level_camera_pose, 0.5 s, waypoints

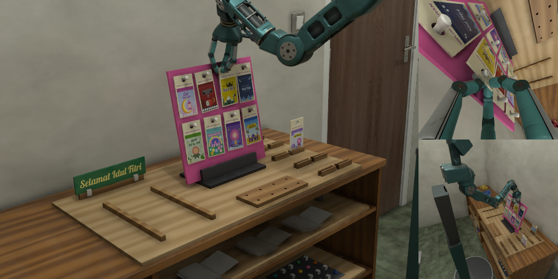R 27 309 1727, -22 97 4, -33 -4 -94, 2, tips 0 -9 153, 9 5 148, -8 5 153. Base. Camera 676, -1 30 95, 100 4 0
R507577682478597504467496406002t500500500i500500500m500500500 B500500500

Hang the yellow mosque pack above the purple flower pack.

R507577682478597504467496406009t500501499i513508497m502499499
